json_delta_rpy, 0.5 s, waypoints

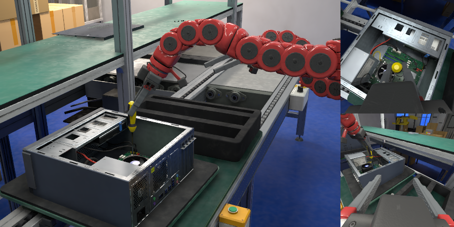R 701 -183 1128, 70 64 -32, 67 -74 -4, 80. L 815 190 1083, 49 23 -84, 46 -89 3, 23. Camera 238 1120 1518, 40 -83 -38, -90 -43 -1

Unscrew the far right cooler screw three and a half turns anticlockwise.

{"right": {"position": {"x": 1.3, "y": 0.2, "z": -0.8}, "rotation": {"roll": -0.1, "pitch": -0.1, "yaw": 0.0}}, "left": {"position": {"x": -0.8, "y": -2.9, "z": -9.1}, "rotation": {"roll": -1.5, "pitch": 0.6, "yaw": 16.2}, "grip": 0.00}}
